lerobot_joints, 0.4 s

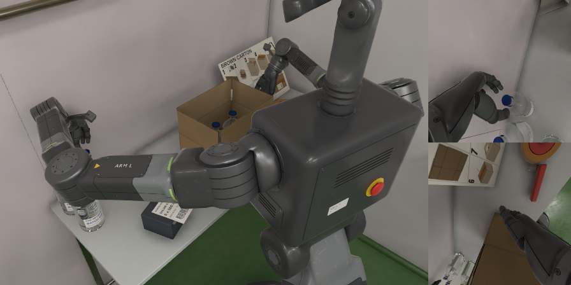R joints 54 27 -25 53 72 -96 99, 586 -215 981, 5 96 -29, -1 -29 -96, 28, tips 55 104 74, 26 141 101, 4 154 102, -18 145 97, -40 123 85. L joints 70 49 -67 54 93 -57 -31, 612 411 974, -3 2 -100, -88 47 3, 46, tips 15 -16 124, 23 -78 125, 6 -77 126, -10 -41 66, -22 -39 60. Torso joints 378. Base. Camera -367 460 1705, 67 -37 -64, -49 -87 -2
{"right_j1.pos": 54.1, "right_j2.pos": 27.2, "right_j3.pos": -24.7, "right_j4.pos": 52.9, "right_j5.pos": 72.4, "right_j6.pos": -95.8, "right_j7.pos": 99.5, "right_grip.pos": 30, "right_thumb_x.pos": 55.5, "right_thumb_y.pos": 103.8, "right_thumb_z.pos": 74.2, "right_index_x.pos": 26.3, "right_index_y.pos": 140.6, "right_index_z.pos": 100.6, "right_middle_x.pos": 4.0, "right_middle_y.pos": 153.6, "right_middle_z.pos": 101.6, "right_ring_x.pos": -17.6, "right_ring_y.pos": 145.2, "right_ring_z.pos": 97.1, "right_little_x.pos": -39.5, "right_little_y.pos": 122.8, "right_little_z.pos": 85.3, "left_j1.pos": 69.9, "left_j2.pos": 49.5, "left_j3.pos": -67.1, "left_j4.pos": 53.8, "left_j5.pos": 92.5, "left_j6.pos": -56.7, "left_j7.pos": -31.3, "left_grip.pos": 48, "left_thumb_x.pos": 15.3, "left_thumb_y.pos": -16.4, "left_thumb_z.pos": 124.2, "left_index_x.pos": 23.4, "left_index_y.pos": -77.6, "left_index_z.pos": 125.4, "left_middle_x.pos": 6.1, "left_middle_y.pos": -76.9, "left_middle_z.pos": 125.5, "left_ring_x.pos": -9.9, "left_ring_y.pos": -40.6, "left_ring_z.pos": 66.1, "left_little_x.pos": -21.5, "left_little_y.pos": -39.3, "left_little_z.pos": 59.8, "t1.pos": 378.4, "forward.pos": 0.0, "left.pos": 0.0, "turn_left.pos": 0.0}

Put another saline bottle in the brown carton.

{"right_j1.pos": 54.0, "right_j2.pos": 27.2, "right_j3.pos": -24.7, "right_j4.pos": 53.0, "right_j5.pos": 72.5, "right_j6.pos": -95.8, "right_j7.pos": 99.5, "right_grip.pos": 29, "right_thumb_x.pos": 55.1, "right_thumb_y.pos": 104.2, "right_thumb_z.pos": 73.9, "right_index_x.pos": 26.3, "right_index_y.pos": 143.6, "right_index_z.pos": 96.6, "right_middle_x.pos": 4.0, "right_middle_y.pos": 153.6, "right_middle_z.pos": 101.6, "right_ring_x.pos": -17.5, "right_ring_y.pos": 145.2, "right_ring_z.pos": 97.2, "right_little_x.pos": -39.5, "right_little_y.pos": 122.9, "right_little_z.pos": 85.2, "left_j1.pos": 65.9, "left_j2.pos": 47.3, "left_j3.pos": -66.1, "left_j4.pos": 50.3, "left_j5.pos": 93.1, "left_j6.pos": -53.4, "left_j7.pos": -34.7, "left_grip.pos": 30, "left_thumb_x.pos": 15.4, "left_thumb_y.pos": -24.4, "left_thumb_z.pos": 124.8, "left_index_x.pos": 23.4, "left_index_y.pos": -66.7, "left_index_z.pos": 125.8, "left_middle_x.pos": 6.1, "left_middle_y.pos": -68.1, "left_middle_z.pos": 125.5, "left_ring_x.pos": -9.9, "left_ring_y.pos": -40.6, "left_ring_z.pos": 65.8, "left_little_x.pos": -21.0, "left_little_y.pos": -39.3, "left_little_z.pos": 59.7, "t1.pos": 378.3, "forward.pos": 0.0, "left.pos": 0.0, "turn_left.pos": 0.0}
